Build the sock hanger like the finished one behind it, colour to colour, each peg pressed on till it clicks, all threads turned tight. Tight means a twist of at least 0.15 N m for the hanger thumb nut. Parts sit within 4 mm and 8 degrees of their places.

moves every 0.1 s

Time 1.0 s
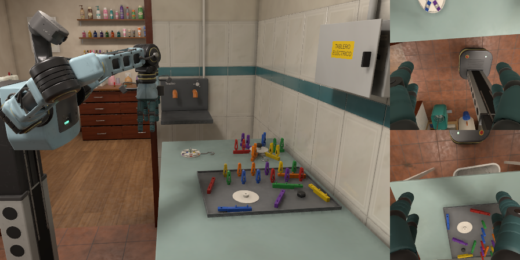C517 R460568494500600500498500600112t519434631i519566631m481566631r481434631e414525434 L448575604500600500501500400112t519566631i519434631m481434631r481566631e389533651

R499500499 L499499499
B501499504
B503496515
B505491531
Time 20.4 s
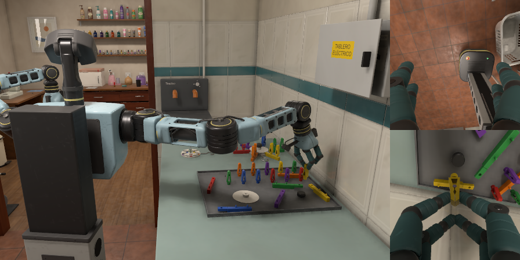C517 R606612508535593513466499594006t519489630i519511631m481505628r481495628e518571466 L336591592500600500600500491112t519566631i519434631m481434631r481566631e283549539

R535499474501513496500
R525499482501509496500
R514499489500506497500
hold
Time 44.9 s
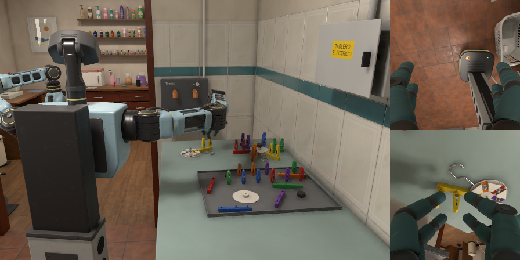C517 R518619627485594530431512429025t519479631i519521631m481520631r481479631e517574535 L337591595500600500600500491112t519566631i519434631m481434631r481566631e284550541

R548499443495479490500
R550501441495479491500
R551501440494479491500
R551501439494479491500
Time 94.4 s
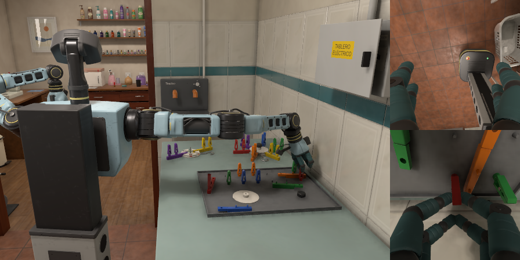C517 R613630545541591505489500599005t518491629i519513630m481505628r481495628e528572499 L338591597500600500600500491112t519566631i519434631m481434631r481566631e285549543

R498476500498491501500
R496465502496483502500
R493455504495474502500
R485452507494468502500
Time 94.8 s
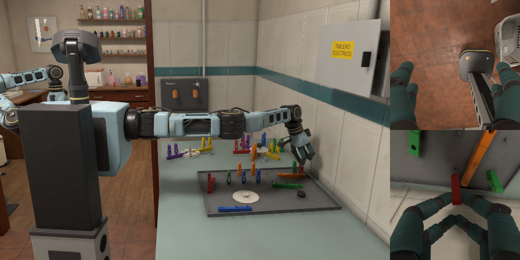C517 R613621546538592508474503596005t518491629i519513630m481505628r481495628e528571499 L338591597500600500600500491112t519566631i519434631m481434631r481566631e285549543

R475455509495464502500
R461463513496465502500
R446475516498470502500
R434486518499476502500e496496465
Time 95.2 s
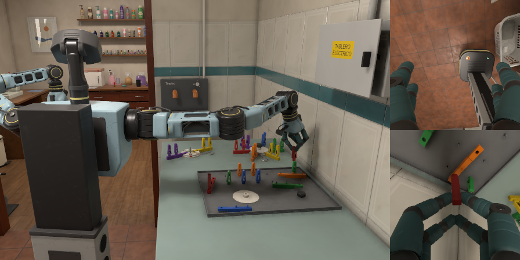C517 R602608551531594517440506580005t518491629i519513630m481505628r481495628e528569492 L338591597500600500600500491112t519566631i519434631m481434631r481566631e285549543

R426494519500481502500e494498465
R421498519501483503500
R420500519501484503500
R419501520502484503500
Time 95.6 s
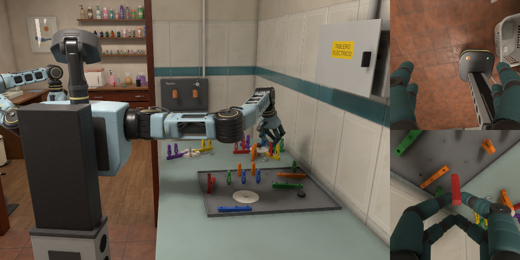C517 R579607558526594523425505566005t518491629i519513630m481505628r481495628e525568481 L338591597500600500600500491112t519566631i519434631m481434631r481566631e285549543

R419501520502485503500
R419501520502485503500e497503490
R419501519502485503500
R419501520502484502500
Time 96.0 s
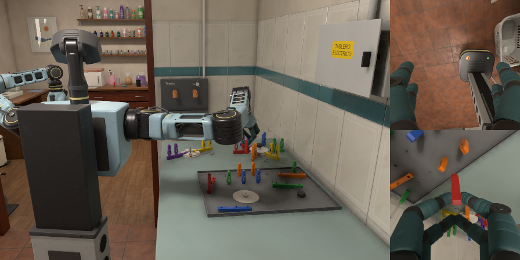C517 R553607566521593529415503552005t518491629i519513630m481505628r481495628e524568477 L338591597500600500600500491112t519566631i519434631m481434631r481566631e285549543

R419500519502485502500
R419500519503485501500t500522488i500464475
R420500519503485501500
R425500518503486501500
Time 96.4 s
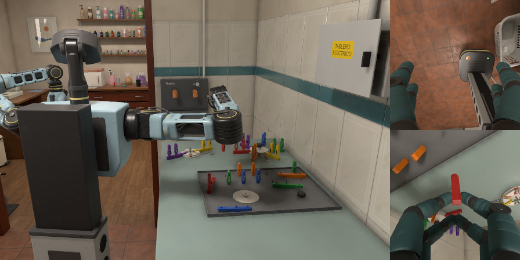C517 R528607574516593534407502537005t518491630i519513630m481505628r481495628e525568480 L338591597500600500600500491112t519566631i519434631m481434631r481566631e285549543

R433500515503487501500
R446500512503490501500
R460501508502492501500
R474501505
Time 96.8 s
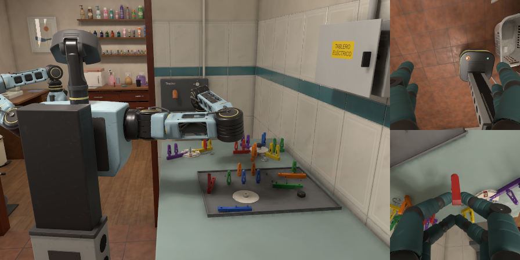C517 R509607579512592539403501526005t518491630i519513630m481505628r481495628e526568486 L338591597500600500600500491112t519566631i519434631m481434631r481566631e285549543

hold
hold
hold
hold
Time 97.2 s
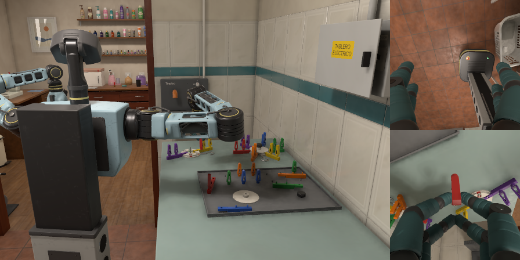C517 R506607580510591539403501524005t518491630i519513630m481505628r481495628e527569488 L338591597500600500600500491112t519566631i519434631m481434631r481566631e285549543

hold
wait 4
B497499500
B487498500
B472496500
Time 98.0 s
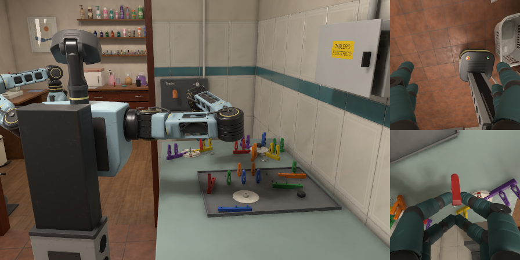C517 R506607579510592539403501524005t518491630i519513630m481505628r481495628e527568486 L338592596500600500600500491112t519566631i519434631m481434631r481566631e285550541

B458493500
R501497492 B448491500
B442491500
B441491500
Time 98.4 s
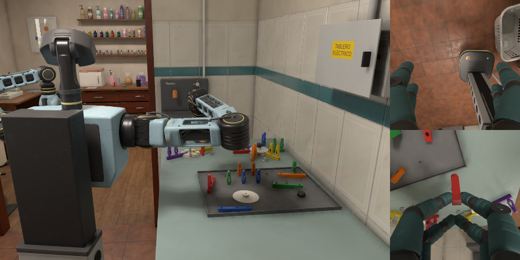C517 R507606556510591540403500524005t518491630i519513630m481505628r481495628e528568464 L340591573500600500600500491112t519566631i519434631m481434631r481566631e286550519

B443491500
B450492500
B459493500
B472495500
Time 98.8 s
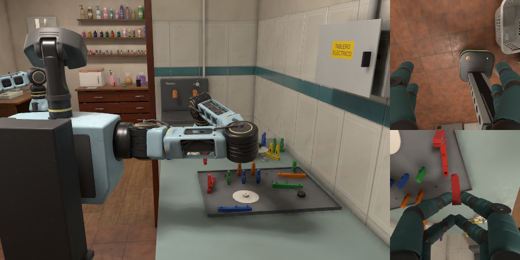C517 R509607534510591539403500524005t518491630i519513630m481505628r481495628e530569442 L341591551500600500600500491112t519566631i519434631m481434631r481566631e288549498

B486498500
hold
hold
Rt500521489i500463474
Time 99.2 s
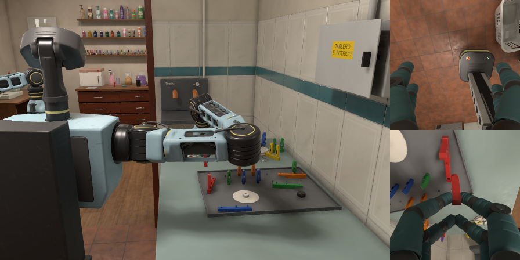C517 R509607531510591539403500524005t518491630i519513630m481505628r481495628e530569439 L341592548500600500600500491112t519566631i519434631m481434631r481566631e289549494

hold
hold
hold
hold
